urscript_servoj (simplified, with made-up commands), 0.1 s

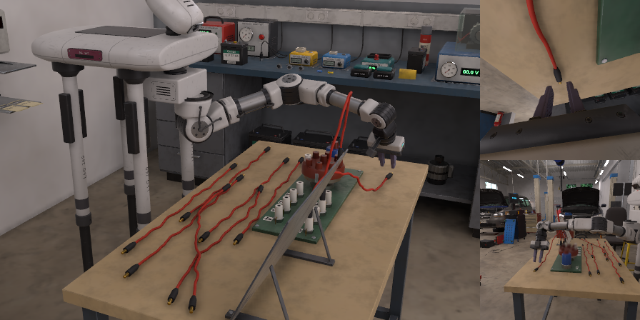R joints -46 107 103 72 98 92 74, 862 224 882, 7 49 -87, -99 13 0, 26. Torso joints 522. Base. Camera 1122 -1614 1566, -38 86 -35, 91 41 0
servoj([-0.8076, 1.8755, 1.7906, 1.2644, 1.7048, 1.6069, 1.2838])
rq_move(194)
set_torso([0.522])
set_base([0.000, 0.000, 0.0000])

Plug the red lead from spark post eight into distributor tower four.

servoj([-0.8043, 1.8752, 1.8017, 1.2668, 1.7211, 1.5984, 1.2945])
set_base([0.000, 0.000, -0.0001])
